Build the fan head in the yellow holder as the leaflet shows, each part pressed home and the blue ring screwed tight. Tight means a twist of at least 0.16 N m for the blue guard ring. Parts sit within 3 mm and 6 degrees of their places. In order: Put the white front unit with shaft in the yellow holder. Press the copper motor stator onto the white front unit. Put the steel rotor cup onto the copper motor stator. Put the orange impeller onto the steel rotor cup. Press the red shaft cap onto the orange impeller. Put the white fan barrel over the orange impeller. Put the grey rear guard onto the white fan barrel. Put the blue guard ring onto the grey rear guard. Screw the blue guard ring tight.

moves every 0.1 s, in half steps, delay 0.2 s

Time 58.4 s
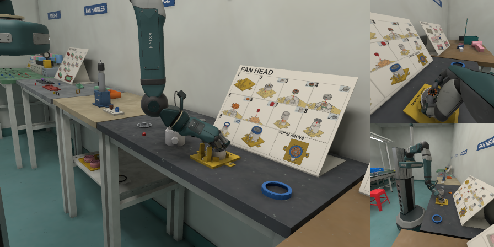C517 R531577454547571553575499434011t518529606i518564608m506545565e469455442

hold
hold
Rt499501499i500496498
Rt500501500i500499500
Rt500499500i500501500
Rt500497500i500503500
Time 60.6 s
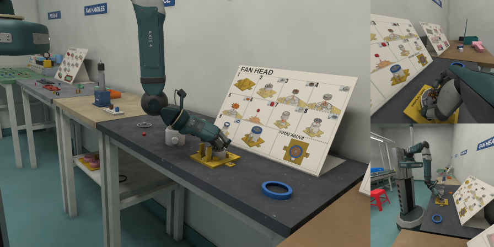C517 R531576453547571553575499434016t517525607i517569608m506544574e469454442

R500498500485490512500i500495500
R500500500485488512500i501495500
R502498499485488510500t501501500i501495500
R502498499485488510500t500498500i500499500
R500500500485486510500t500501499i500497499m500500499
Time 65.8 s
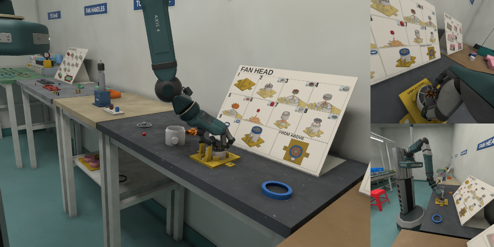C517 R530578453520590538588500453017t516524606i517570608m507543574e468448442

hold
R500500500
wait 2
Rt501505500i500495500
hold
Ri501495500
Rt500499500i501495500
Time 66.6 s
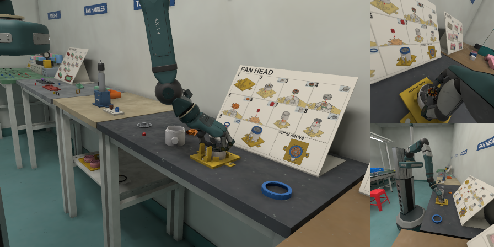C517 R530579453520590538588500453014t517526606i517568608m507543574e468448443

Ri500498499
Rt500502499i500496498m500500498
Rt501506498i501495497m500500497
Rm500500497
Rt501508497i501493497m500500497
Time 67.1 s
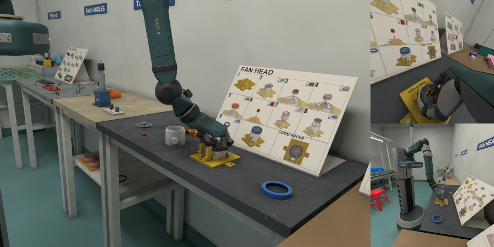C517 R530579453520590538588500453012t517527606i518564608m507543573e468448443

Rm500500497
Rm500500497
Rm500500497
hold
Rm500500497
R500498500
R500496500m500500497
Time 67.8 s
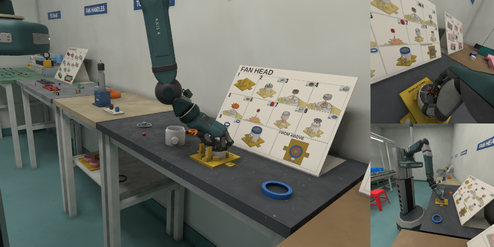C517 R530579453520590538588500453010t518528606i518565608m507543567e468448443

R500494500
R500494500
R500494500m500501499
R500496500
hold
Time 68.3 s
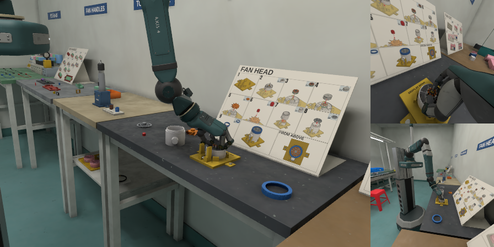C517 R530578453520590538588500453010t518529606i517565608m507543564e468447443

R500498500
hold
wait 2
R500504500
R500508500
R500510500
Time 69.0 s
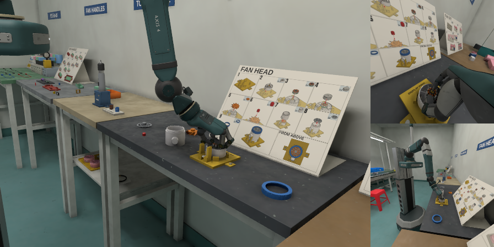C517 R530577453520590538588500453011t518529606i517565608m507544563e468447443

R500508500
hold
hold
Rt500503499i501496499
Rt499500500i500499500
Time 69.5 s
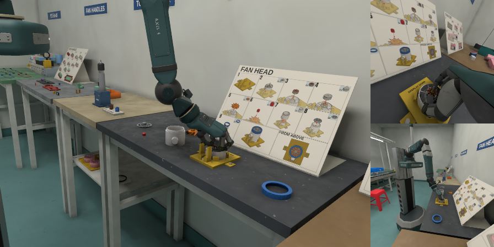C517 R530579453520590538588500453011t518528607i518565608m507544563e468448443

Rt500498500i500502500
Rt499495501i499504499
Rt499495500i499504500
Rt500497500
Ri500502500m500499505
Rm500500506
Rm500501507
Rt500501500m500500506
